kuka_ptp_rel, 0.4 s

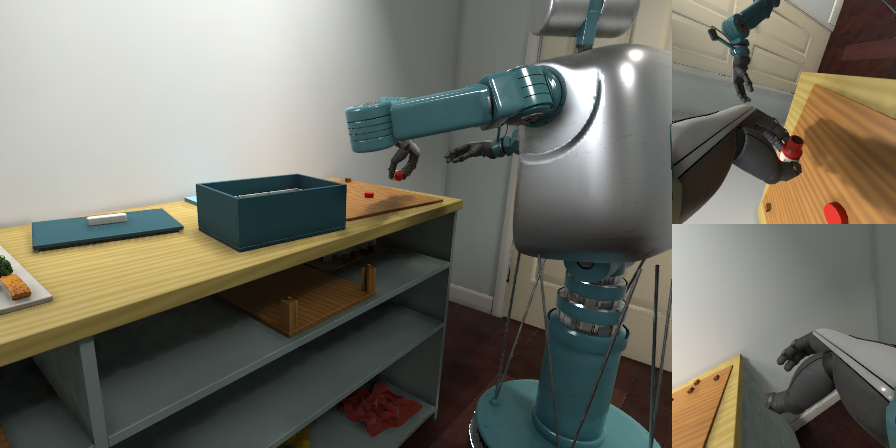R joints 31 40 -30 129 15 -53 107, 558 -125 902, 42 80 -43, 88 -47 0, 47, tips 15 16 124, 24 78 125, 7 78 125. L joints 76 62 -65 122 80 -53 -41, 508 175 879, 46 2 -89, -2 100 1, 27, tips 15 -26 125, 24 -68 126, 7 -68 125. Torso joints 198. Base. Camera -412 1044 1068, 79 -56 -27, -57 -82 2

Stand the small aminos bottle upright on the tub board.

R: PTP_REL {A1 -0.12, A2 0.20, A3 0.14, A4 -0.09, A5 0.18, A6 0.30, A7 0.03}
R: GRIP(47.4)
L: PTP_REL {A1 0.11, A2 -0.26, A3 -0.05, A4 -0.02, A5 -0.22, A6 -0.19, A7 0.27}
L: GRIP(23.1)
SET_base({forward -0.1, left 3.0, turn_left 0.01})
